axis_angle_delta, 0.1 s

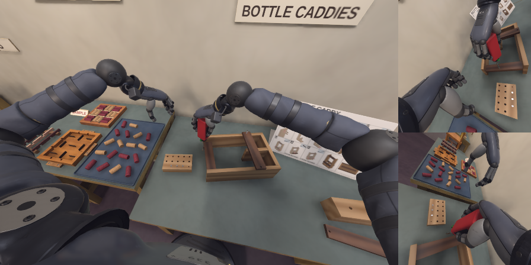R 489 142 253, -2 1 -100, 22 97 0, 36, tips 16 21 124, 21 73 125, 4 71 125, -13 69 121, -27 68 109. L 478 317 296, 0 -1 -100, -85 53 0, 58, tips 15 -10 124, 21 -84 126, 4 -83 126, -13 -84 122, -28 -86 109. Base. Head 20 47. Camera 125 28 652, 64 23 -73, 34 -94 0

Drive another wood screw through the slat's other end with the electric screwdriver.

right position: -3.7 3.3 -0.8; rotation: -0.01 0.00 1.00 2.0; gripper: 2.1; thumb: 0.1 3.5 -1.2; index: -0.1 -2.1 -0.6; middle: 0.1 -1.2 -0.5; ring: 0.1 -0.5 -0.1; little: 0.0 0.0 0.0
left position: -0.6 3.3 1.3; rotation: 0.20 -0.09 0.97 3.1; gripper: 5.9; thumb: 0.0 0.1 0.0; index: 0.0 0.0 0.0; middle: 0.0 0.0 0.0; ring: 0.0 0.0 0.0; little: 0.0 0.0 0.0
base: 0.0 0.0 0.0
